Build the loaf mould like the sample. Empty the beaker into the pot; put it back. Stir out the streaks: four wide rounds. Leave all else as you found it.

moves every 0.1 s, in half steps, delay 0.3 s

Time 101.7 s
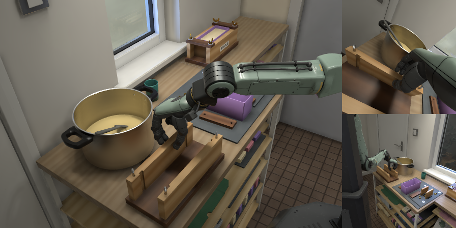C537 R492651422493600494419498559027t520533648i530579650m508579650r486548579e608589413

R529452560504468497500t500503500i500498500m500498500
R538468572504464497500t500498501i500501501m500501501r500500501
R539480578506464497500
R542492582506464497500i500501500
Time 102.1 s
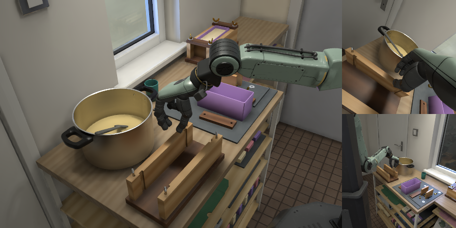C537 R496641429495600495412498548022t520536648i531577650m508577649r486549579e612589415

R544498583506464499500
R544502583506464499500
R544502583506464499500
R544500583506464499500
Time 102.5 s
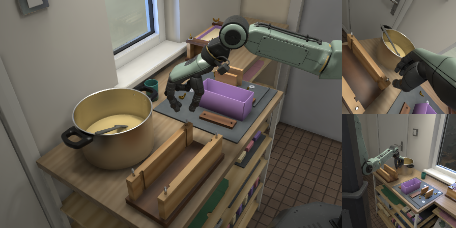C537 R505637447498600497402498522024t520535649i530577650m508578650r486549580e617590419

R544500583506464499500
R544500583506464499500
R544500583506464499500
R544502581506464499500
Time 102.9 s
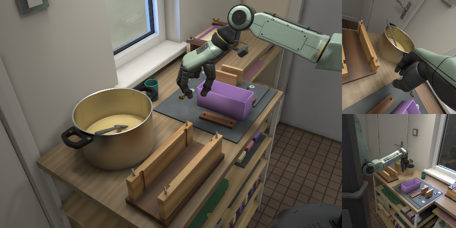C537 R515637465498600501400498494024t520534649i530577650m508578650r486549580e618590424

R544502583506464499500
R544504583506466499500
R544506583506466501500
R544510583506464501500
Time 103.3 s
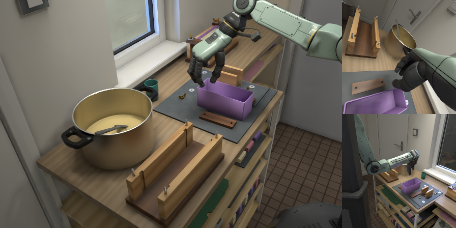C537 R525637483497600504406498467024t520534649i530577650m508578650r486549580e614588433

R544512581504464501500
R544514581504464501500
R544516581506464501500
R541514576506468501500
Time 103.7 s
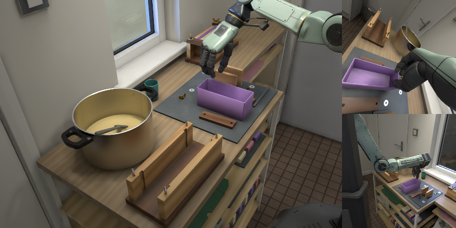C537 R534639502494600507418499443024t520534649i530577650m508578650r486549580e610583447

R534514565504472501500
R524516544502480502500
R515520524502490500500
R506522511502496500500
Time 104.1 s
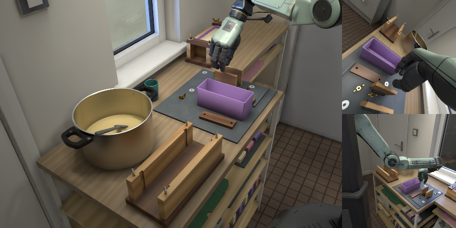C537 R544642519490599508435499424024t520534649i530577650m508578650r486549580e606574464

R502520502502498500500
R500510500
hold
hold
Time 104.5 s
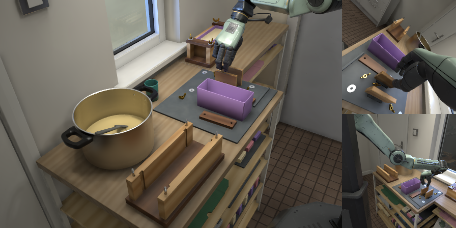C537 R546647524488599508442499419024t520534649i530577650m508578650r486549580e604567473

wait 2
R500512500
R500526500
R500536500
R500540500
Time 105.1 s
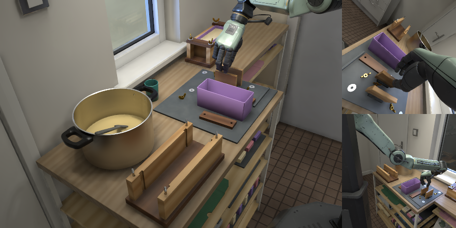C537 R546648524488599508442500419024t520534649i530577650m508578650r486549580e604567474

R500530500
R500518500
R500508500
hold
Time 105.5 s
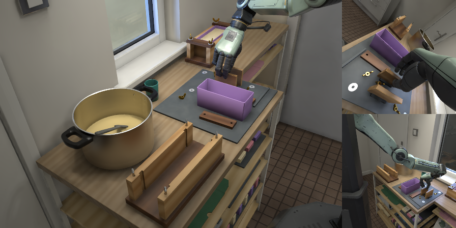C537 R546655524489599508442500419024t520534649i530577650m508578650r486549580e602563477

R500500500
Rt500504500i500497500m500496500
Rt500505500i500495500m500494500
Rt500505500i500495500
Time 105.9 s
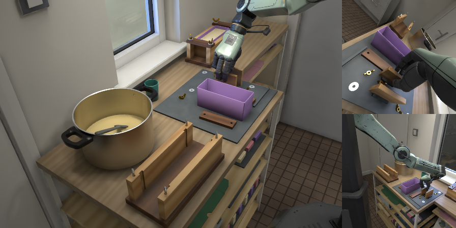C537 R546658524488599508442500419024t520534649i530577650m508578650r486549580e601561479

Rt500505500i500495500m500494500
Rt500504500i500495500m500494500
Rt500505500i500495500m500494500
Rt499500500i500495500m500499499
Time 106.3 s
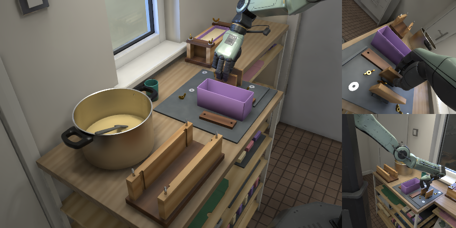C537 R546658524488599508442500419014t520539649i530573650m508572650r486549580e601561479

Rt500502499i500499500m500498499
Rt501513496i499495498m499493497r500500498
Rt502524492i498491496m499488495r500500496
Rt503531488i497486494m498485493
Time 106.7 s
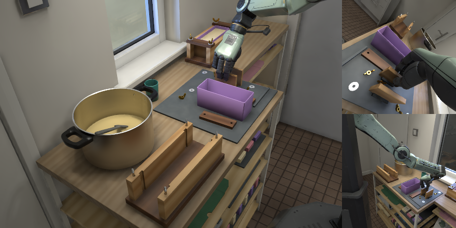C537 R546658524488599508442500419009t520540649i531568651m509569650r486549580e601561479

Rr500500496
Rr500500497
Rr500500497
Rr500501497
hold
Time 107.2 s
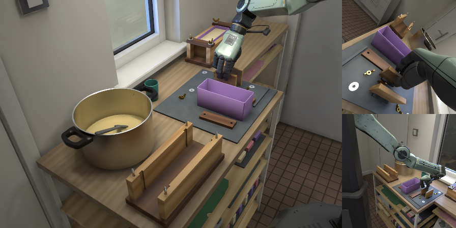C537 R546658524488599508442500419006t519542649i530568650m507567650r486549576e601561479

Rr500501497
hold
Rr500501497
hold
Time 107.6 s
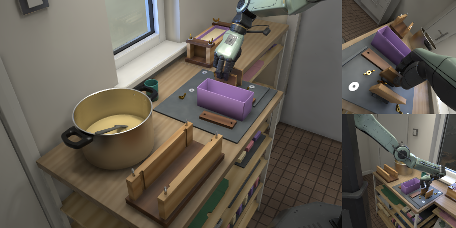C537 R546658524488599508442500419006t519542649i530568650m507567650r486550572e601561479

R500492500
R500480500r500501499
R499466496
R496454491
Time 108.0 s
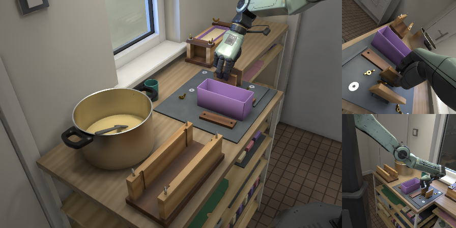C537 R546658524488599508442500419006t519542649i530568650m507567650r486551569e601561479

R495446485
R494438479
R493430475
R490424469
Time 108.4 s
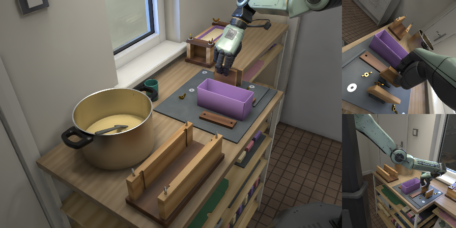C537 R546651523488599508442500419006t519542649i530568650m507567650r486552568e603567474

R483422454
R478430437
R473448420
R467468409
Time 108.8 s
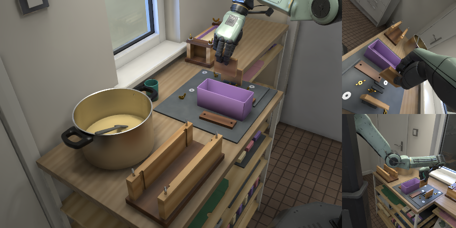C537 R544635518488599509442500419006t519543649i530568650m507567650r486552568e606573466

R465488401
R465498401498502500500
R465500401
R465500401
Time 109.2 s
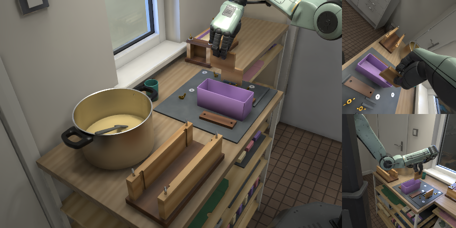C537 R538623502489599509441501419006t519543649i530568650m507567650r486552568e606579454

R465500401
R465500401
R466500403
R468502402
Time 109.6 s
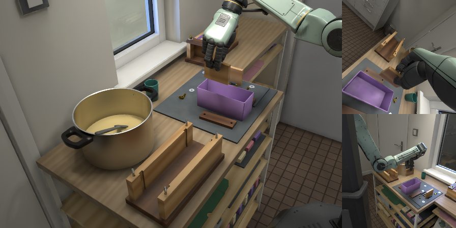C537 R531623480489599509441501420006t519543649i530568650m507567650r486552568e608585441

R467500400
R465500401
R466500403
R466500407
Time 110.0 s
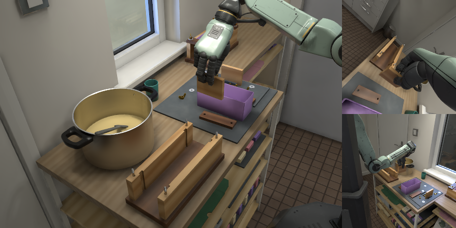C537 R523623458489599509441501420006t519543649i530568650m507567650r486552568e610587431

R471502420
R479510439
R488524466
R495536487
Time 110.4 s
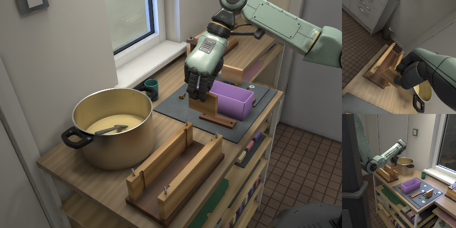C537 R515623437489599509441501420006t519543649i530568650m507567650r486552568e611589424

R499534496
R500528500
R500524502
R500518502
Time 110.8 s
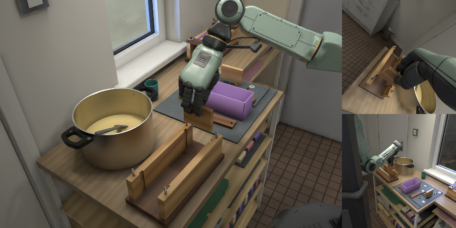C537 R512628427489599509441501419006t519543649i530568650m507567650r486552568e611589422

R500510500
hold
hold
hold
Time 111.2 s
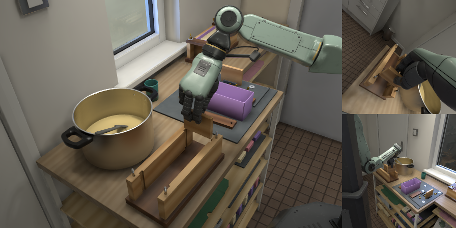C537 R512634428489599508441500419006t519543649i530568650m507567650r486552568e612589422

Rt502529488i498485494
hold
hold
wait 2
R502502500498498502500
